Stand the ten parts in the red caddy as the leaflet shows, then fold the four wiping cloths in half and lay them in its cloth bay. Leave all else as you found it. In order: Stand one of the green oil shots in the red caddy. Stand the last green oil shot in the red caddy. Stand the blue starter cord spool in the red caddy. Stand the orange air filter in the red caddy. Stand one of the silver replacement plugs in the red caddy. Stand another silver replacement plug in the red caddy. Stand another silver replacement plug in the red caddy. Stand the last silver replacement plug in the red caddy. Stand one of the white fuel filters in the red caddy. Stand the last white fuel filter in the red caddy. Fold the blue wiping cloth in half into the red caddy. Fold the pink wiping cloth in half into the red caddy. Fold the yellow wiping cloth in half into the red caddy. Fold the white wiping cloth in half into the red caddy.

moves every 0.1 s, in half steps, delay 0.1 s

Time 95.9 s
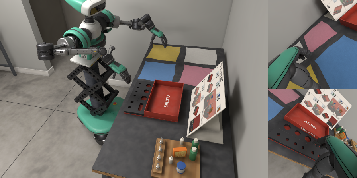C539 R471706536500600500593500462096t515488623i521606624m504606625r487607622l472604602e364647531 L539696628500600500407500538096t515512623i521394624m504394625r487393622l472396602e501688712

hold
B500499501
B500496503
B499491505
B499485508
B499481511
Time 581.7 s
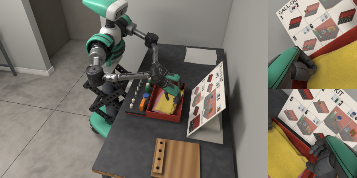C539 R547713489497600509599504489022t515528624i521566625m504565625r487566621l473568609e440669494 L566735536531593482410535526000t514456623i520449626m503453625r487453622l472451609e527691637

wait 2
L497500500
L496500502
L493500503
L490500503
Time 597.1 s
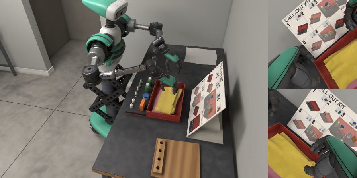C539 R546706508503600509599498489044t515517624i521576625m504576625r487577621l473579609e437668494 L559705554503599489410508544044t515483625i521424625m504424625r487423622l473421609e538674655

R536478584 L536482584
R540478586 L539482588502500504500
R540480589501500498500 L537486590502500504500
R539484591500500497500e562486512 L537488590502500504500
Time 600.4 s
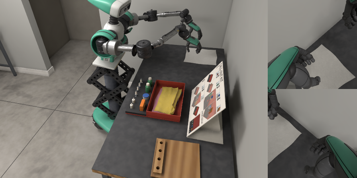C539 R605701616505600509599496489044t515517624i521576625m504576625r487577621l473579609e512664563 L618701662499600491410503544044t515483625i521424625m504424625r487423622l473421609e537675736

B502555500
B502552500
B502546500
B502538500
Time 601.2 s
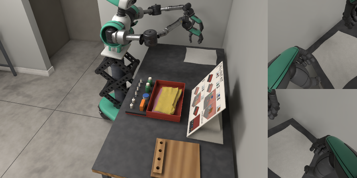C539 R615701648505600508599496489044t515517624i521576625m504576625r487577621l473579609e522664592 L628701694499600491410503544044t515483625i521424625m504424625r487423622l473421609e547675765

hold
hold
hold
hold
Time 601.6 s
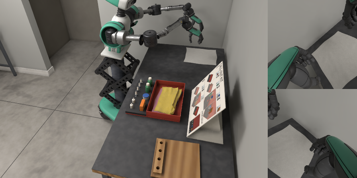C539 R615701646505600509599496489044t515517624i521576625m504576625r487577621l473579609e522664592 L628701693499600491410503544044t515483625i521424625m504424625r487423622l473421609e547675764

hold
hold
R502504497 L502504497
R506512495 L506514495
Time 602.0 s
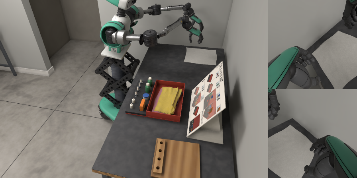C539 R615701647505600509599496489044t515517624i521576625m504576625r487577621l473579609e522664592 L628701693499600491410503544044t515483625i521424625m504424625r487423622l473421609e547675764

R514528490 L514528490
R520540485 L521538483
R528554478 L530552475
R534564472 L535564471
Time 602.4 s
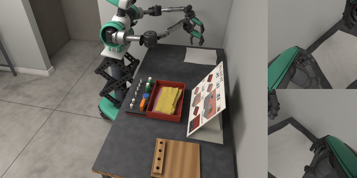C539 R619709644505600508599496489044t515517624i521576625m504576625r487577621l473579609e522668593 L633709690498600491410502544044t515483625i521424625m504424625r487423622l473421609e549678760

R537570472 L539572471
R536574474 L539574471
R532576476 L536574474
R525574481e504528525 L528574478498498499500
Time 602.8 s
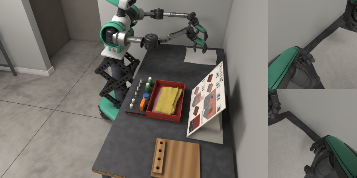C539 R626723639504600509599497490044t515517624i521576625m504576625r487577621l473579609e524676598 L640723684498600491410502544044t515483625i521424625m504424625r487423622l473421609e553683750

R516564487e502522521 L516566487
R509552494 L509554494
R503536500 L504536498
R498522499 L500522500
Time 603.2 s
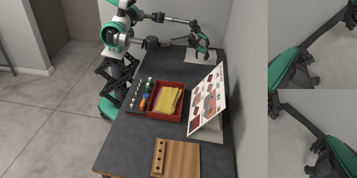C539 R629736636504600509599497489044t515517624i521576625m504576625r487577621l473579609e524680602 L643736682498600491410502543044t515483625i521424625m504424625r487423622l473421609e553688745

R498508499 L498508499
hold
hold
hold
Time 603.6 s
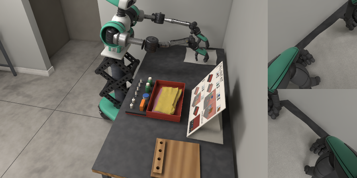C539 R629738636505600508599496489044t515517624i521576625m504576625r487577621l473579609e524681602 L643738681499600491410503543044t515483625i521424625m504424625r487423622l473421609e553688745

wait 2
R500500500 L500500500
R500502500 L500502500
R499504502 L500504500
R499504502 L500504500
R500504500 L498504499
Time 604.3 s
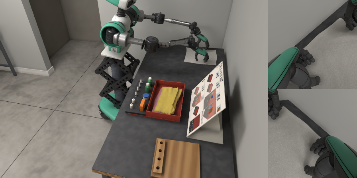C539 R629739636505600508599496489044t515517624i521576625m504576625r487577621l473579609e524681602 L644739682498600491410503543044t515483625i521424625m504424625r487423622l473421609e553688745

R500504500 L498504499
R500504500 L500504500
L500504500
R500504500 L498504499
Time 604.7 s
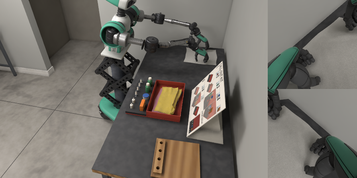C539 R629740636505600509599496489044t515517624i521576625m504576625r487577621l473579609e524682603 L643739681498600491410503543044t515483625i521424625m504424625r487423622l473421609e553689744

L500506500
R500506500 L500506500
Lt501500499
hold
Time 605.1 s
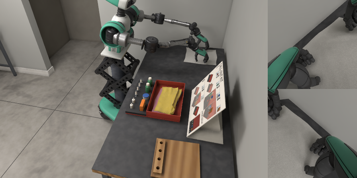C539 R629740636505600509599496489044t515517624i521576625m504576625r487577621l473579609e524682603 L643740681498600491410503543044t514482624i521424625m504424625r487423622l473421609e553689744

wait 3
Rt500502500i500499500r500495500l500496500 Lt501497500i500502500m500501500r500504500l500504500
R503506500500500497500t501508499i500496500m500498500r500494500l500494500 L503504500t501489499i500506499m500503499r500507500l500506500
R504506501t500501500i500499500m500499500r500497500l500497500 L504506498501500498500t502481497i500510498m500505499l500506500
R506506499t501508499i500497500m500498500r500497500l500497500 L504506498500500497500t502478496i500511498m500506499r500504500l500504500
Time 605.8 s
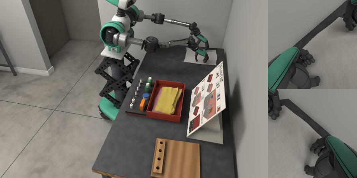C539 R629740636505599508599496489042t515518624i521574625m504575625r487572621l472574609e524682603 L643740681499600491410503543038t515479624i521428625m504425625r487428622l473426609e553689744

R508504499t501500500i500498500r500499500l500499500 L507504497t502482496i500509498m500506499r500503500l500504500
Rt501504500r500497500l500497500 L506504499i500506499m500506500r500505500l500505500
R506504499t501511499i500496499m500498500 L504504498i500504500m500506500r500505500l500506500
R506504499500502497500t500502500i500497500m500496500r500499500l500499500 L503504500t498516505i500492503m500500502r500498500l500498500
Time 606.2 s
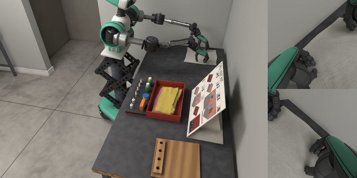C539 R630740636505600508599496489042t515516624i521572625m504574625r487570621l472572609e525682604 L644740681500600490410504544009t517459619i521439623m504431624r487433622l473431609e553689743

R506504499i500497500m500496500r500499500l500499500 L503506500500500500500t498514505i500493502m500498501r500499500l500499500
R506504499m500496500r500499500 L503506500498500499500t498513504m500500501r500498500l500497500
R506506499i500497500m500496500r500497500l500497500 L503506500t499504501i500501500m500499501r500503500l500503500
R506506499t500504500i500499500m500501500r500496500l500496500 L503508500t500498500i500504500m500501500r500505500l500505500
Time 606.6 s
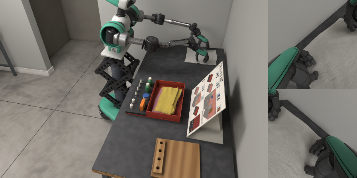C539 R631740636506599508599495489037t515517624i521568625m504569625r487569621l472571609e525682605 L645740680501599490410506543021t516468623i521433625m504432625r487432622l473430609e553689743

R506506499t501511499i500497500m500500499r500496500l500496500 L504508498t500491498i500507499m500502499
R506506499500500497500t500507500i500497500m500496500r500498500l500498500 L504506498501500498500t501483495i500510497m500505498r500503500
Ri500499499m500499500r500498500l500498500 Lt501482494i500509497r500502500l500502500
R507506497t501513498i500495499m500497500r500497500l500497500 L506504499m500505499r500502500l500502500
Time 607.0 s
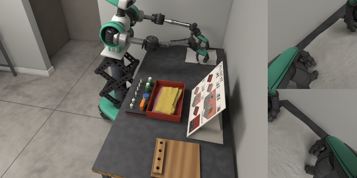C539 R632740636507599508599494489032t515519625i521565625m504567625r487565621l472567609e525682606 L645740680502599490410506543005t516458621i521442623m504434624r487437622l473435609e553689743

R504506498t500503499i500499500m500498500r500501500l501500500 Lt499516505i500493503m500501502r500497500l500498500
R502500501500500500500t501510498i500498500m500499500r500498500l500498500 Lr500495500
R500500500t501516497i499495499m500497499r500497500l500497500 L500502500
Rt502522494i499491497m500495498l500497500 Lt499508502m500498502r500499500
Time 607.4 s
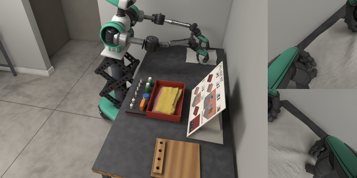C539 R632740636507599508599494489024t515525623i521563625m504565625r487563622l472565609e525682606 L646740680502599490410506543012t516464623i521437625m504437625r487435622l473434609e553689742

Ri499492498m500495499l500498500 Lt499509502
Rt501511497i500494498m500495499r500497500l500497500 Lt499510502m500497502
Rt500504499i500496499 Lt499510502r500501500
R500494500t500500501i500499500m500499500r500499500l500499500 L499500502t499514502i500496500m500492501r500496500l499496500
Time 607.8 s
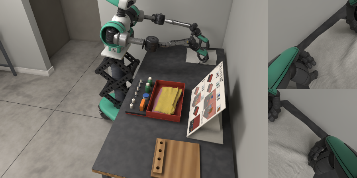C539 R632740636507599508599494489000t517544619i520555623m504559623r487559622l472561609e525682606 L646740680502599490410506543016t515467624i521436626m504437626r487435622l473433609e553689742

R500488500t499491503i500506501m500505501r500505500l500505500 L498494503t499515502m500491501
R500482500t499484504i501512502m500509502r500510500l500509500 L498488503500500503500t499515501m500491500
R497482500499500502500t499488504i501508502m500504502r500505500l500505500 L496484502t499508500i501500500m500501499r500501500l500501500
R497486500t499488503i500509502m500506502r500507500l500507500 L496486502t500502499i500495500m500498499r500496500l500495500
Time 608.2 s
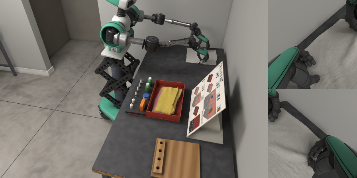C539 R632737636507599508599494489015t516533622i521563624m504565624r487565622l472566609e525681605 L646738680501600490410505543037t514482625i521432626m504428626r487431622l472430609e553688743

R497492500t499487502i500511501m500510501r500510500l500510500 L496492502t501503499i500490499m500494499r500490500l500490500
R497498500502500501500t500484500i500515500m500515500r500513500l500515500 L496496502t501507500i500485500m500487500r500487500l501487500
Rt500482500i500517500m500517500r500514500l500517500 L496498502500500503500t501513500i500483500m500484500r500485500l500484499
R497500500t500482500i500517500m500517500r500516500l500517498 L498498503t500516500i500482500m500482500r500482500l500485498
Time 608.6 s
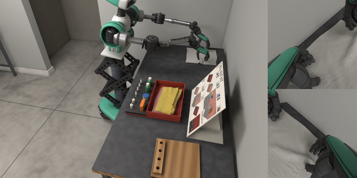C539 R631736636506599508599495489045t515517625i521577625m504577626r487576622l472580610e525680604 L645737681501600490410505543052t515487625i521420626m504420625r487421622l473419610e553688744

R497498500499500502500t500483500i500517500m500517500r500518500l500514496 L496498502t500514500i500486500m500486500r500485500l500488497
L495498504l500493497
Rl500505498 L496500502502500501500
R499498502502500501500 L496500502
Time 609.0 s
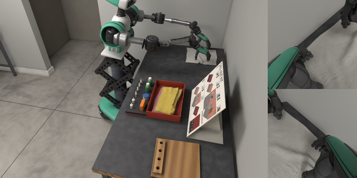C539 R631736636505600508599496489082t515499625i521596626m504596626r487595622l472596606e525680605 L644736681499600491410504543084t515503625i521404626m504404626r487404622l473405607e553688745

R497500500r500501500l501500500 L497498500500500503500r500499500
hold
L497498500
R500500500499500502500 L496500502
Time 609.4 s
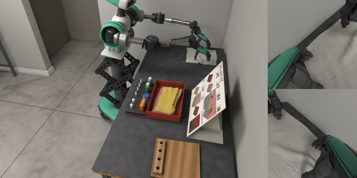C539 R631736636505600508599496489084t515497624i521596626m504597626r487597622l473597606e525680604 L644736682498600491410502543085t515503625i521403626m504404626r487403622l473406607e553688745

hold
R499498502 L499502502
R498500499 L497502500502500501500
hold
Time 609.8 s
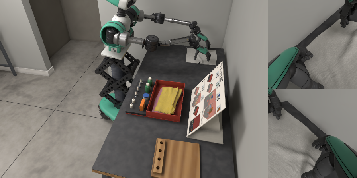C539 R631736636504600508599497489084t515497624i521596626m504597626r487597622l473597606e525680605 L643737682498600492410502543085t515503625i521403626m504404626r487403622l473406607e553688745

R497502500 L497500500
R497502500502500501500
L499502502
R500502500 L500502500
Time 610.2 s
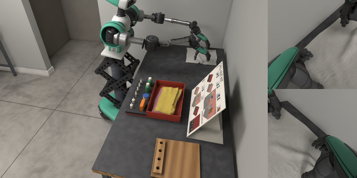C539 R630736636503600509599498489084t515497624i521596626m504597626r487597622l473597606e525681605 L643737682498600492410501543085t515503625i521403626m504404626r487403622l473406607e553688745

R500506500 L498506499
R500508500 L498508499
R500508500 L500508500
R500508500 L500506500
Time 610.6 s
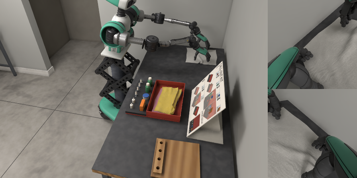C539 R630738636503600509599498489084t515497624i521596626m504597626r487597622l473597606e525681605 L643739682497600492410501543085t515503625i521403626m504404626r487403622l473406607e553689745

R500506500 L500504500
R500504500 L500502500
hold
hold
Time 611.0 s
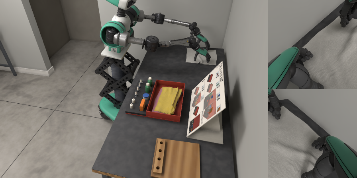C539 R631739636503600509599498489084t515497624i521596626m504597626r487597622l473597606e525682606 L643739682498600492410501543085t515503625i521403626m504404626r487403622l473406607e553689745

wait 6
R498500499 L500502500
R500504500 L498504499
R499506502 L498508499t500499500r500502500l499498499
R499508502 Lt500492501i500504501m500502500r500505500l499501500
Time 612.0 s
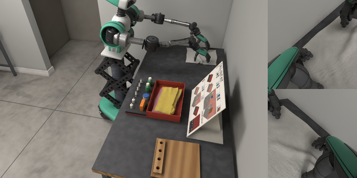C539 R630740637503600509599498489084t515497624i521596626m504597626r487597622l473597606e525682606 L643740682498600492410502543085t515503625i521403626m504404625r487403622l473406607e552689745

R500508500 L498510499t501486501i500507501m500504500
R500508500 Lt501484501i500507501
R502510501 L500510500t501486501r500502500
Rm500499500 Lt501490501i500501500r500502500l499498499
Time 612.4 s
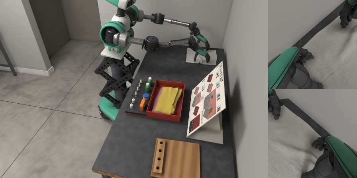C539 R630740637504600509599497489084t515497624i521596626m504597625r487597622l473597606e525682606 L642740682498600492410502543076t515498625i521411627m504405625r487408622l473410609e552689745

Lt500495500i500499499r500502500
Lt500497500i500497499m500503500
Lt500498500r500501500l499498499
Lt500498500r500502500
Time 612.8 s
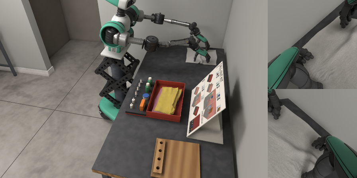C539 R630740637504600509599497489084t515497624i521596626m504596625r487597622l473597606e525682607 L643740682498600492410502543077t515499625i521409626m504405625r487410622l473412609e553689745

R500510500 Lt500499500
Li500499500
Rm500499500l499503499 Lt500499500l499497499
Rt500505501i500498500m500498500r500495500l500499501 Lt500494501i500502500m500503501
Rt500514501i500493501m500496500r500494500l500495502 Lt501489501i500505500m500504500
Rt501523501i500489501m500494500 Lt501482500i500508500m500506500
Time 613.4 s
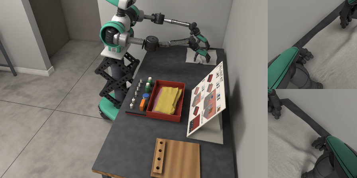C539 R630740637504600509599497489082t515498625i521594626m504597625r487593622l472596607e525682607 L643740682498600492410502543077t515499625i521410626m504406625r487412622l473413610e553689745

Rt501524500i500490501m500493500 Lt501478500i500509500m501508500
R504508498t501523500i500493500m500493500r500498500l500498501 Lt501477499i500508500m500508500r500502500l500499499
Rt501521499i500495500m500494500r500497500l500497501 Li500507500m500508500r500505500l500502499
Rt501519498i500494499m500493500r500494500l500494501 L506512499t501488499m500507500r500508500l499505499
